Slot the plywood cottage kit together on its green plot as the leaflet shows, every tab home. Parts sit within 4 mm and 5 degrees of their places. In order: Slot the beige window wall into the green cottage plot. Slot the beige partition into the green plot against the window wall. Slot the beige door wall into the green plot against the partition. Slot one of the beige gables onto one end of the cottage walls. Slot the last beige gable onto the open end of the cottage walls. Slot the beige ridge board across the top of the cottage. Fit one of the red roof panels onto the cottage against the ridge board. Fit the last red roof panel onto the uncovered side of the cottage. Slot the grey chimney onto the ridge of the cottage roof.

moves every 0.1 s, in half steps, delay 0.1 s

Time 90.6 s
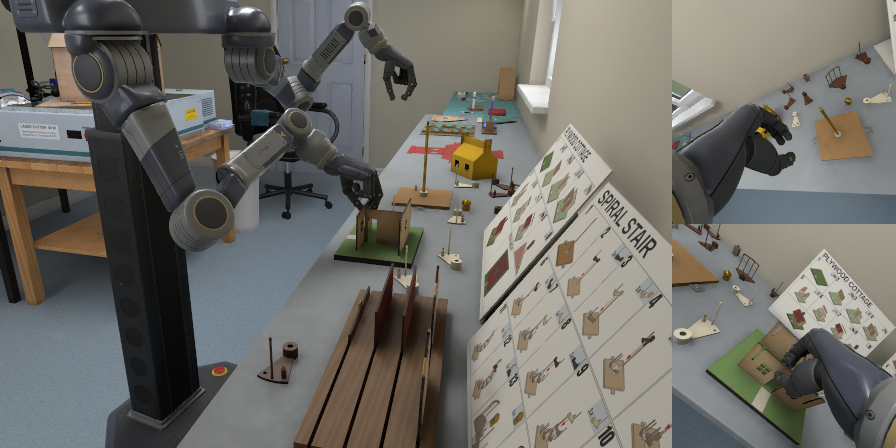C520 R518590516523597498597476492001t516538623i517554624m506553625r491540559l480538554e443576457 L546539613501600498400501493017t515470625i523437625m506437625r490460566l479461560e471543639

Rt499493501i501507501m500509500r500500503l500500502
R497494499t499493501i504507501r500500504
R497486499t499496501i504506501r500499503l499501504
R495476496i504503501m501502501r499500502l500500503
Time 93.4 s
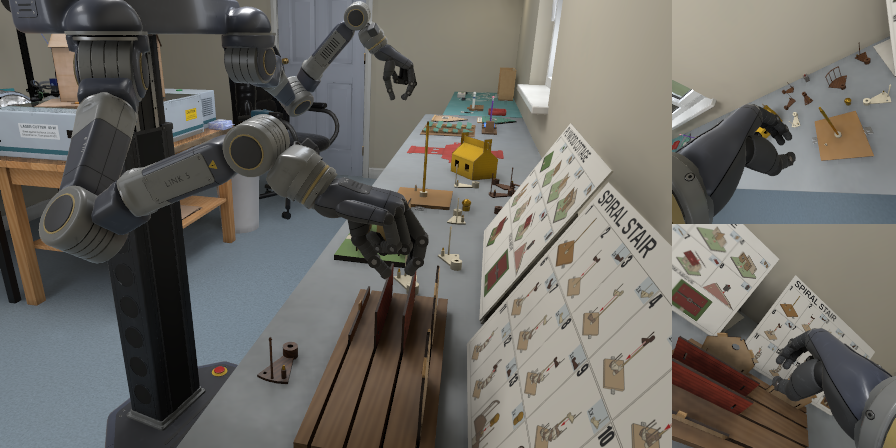C520 R522570393535593492591464479018t515530624i523563625m507563626r490540566l479539559e412562419 L546539613502600498400502493017t515470625i523437625m506437625r490460566l479461560e471543639

R517500406498502496500
R514506422498502496500e523468483
R509510450
R503512476499502498500
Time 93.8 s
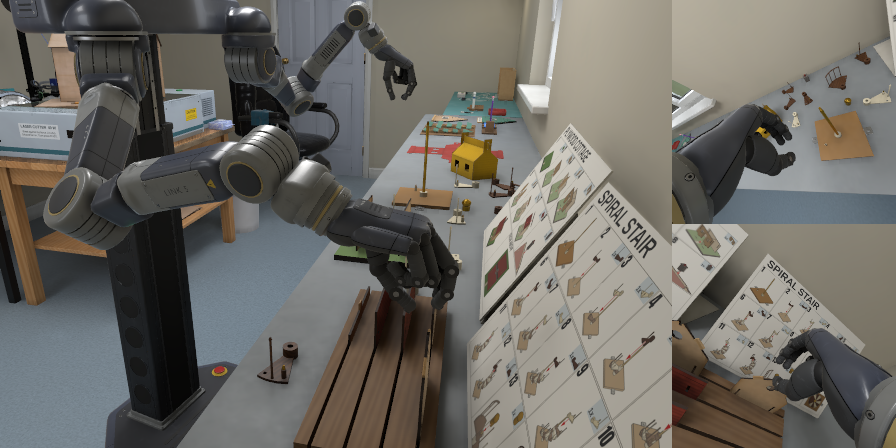C520 R526571374537593491590462478018t515530624i523563625m507563626r490540566l479539559e417555415 L546539613502600498400502493017t515470625i523437625m506437625r490460566l479461560e471543639

R498508492
hold
hold
hold
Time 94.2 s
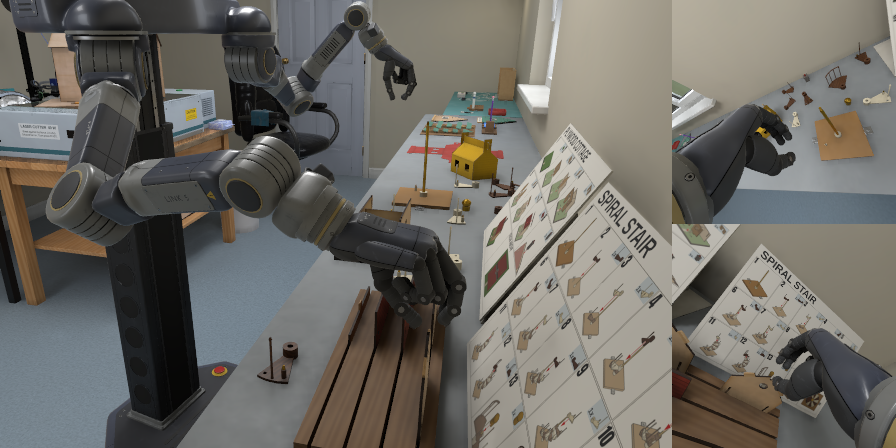C520 R526572372537592491590462478018t515530624i523563625m507563626r490540566l479539559e417555416 L546539613502600498400501493017t515470625i523437625m506437625r490460566l479461560e471543639

hold
hold
R499500503
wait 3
R498506501
R498514501
